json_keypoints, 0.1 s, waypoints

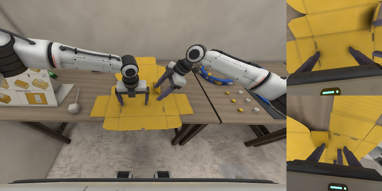R 518 -83 844, 6 45 -89, -99 -8 -11, 80. L 479 53 796, 12 1 -99, 4 -100 0, 127. Base. Head 0 49. Camera 146 0 1240, 66 0 -75, 0 -100 0
{"right": {"points": [511.4, -137.7, 950.4, 567.8, -79.5, 848.9, 469.0, -87.3, 838.3]}, "left": {"points": [464.3, 52.0, 915.1, 481.5, -21.0, 795.9, 475.9, 126.3, 796.1]}, "base": [0.0, 0.0, 0.000], "head": [0.000, 0.854]}

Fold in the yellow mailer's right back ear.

{"right": {"points": [487.0, -149.0, 960.0, 533.2, -91.2, 856.9, 453.4, -108.9, 844.4]}, "left": {"points": [463.8, 53.1, 900.3, 480.9, -19.2, 780.5, 474.5, 128.7, 781.8]}, "base": [-0.3, 0.0, 0.000], "head": [0.004, 0.853]}
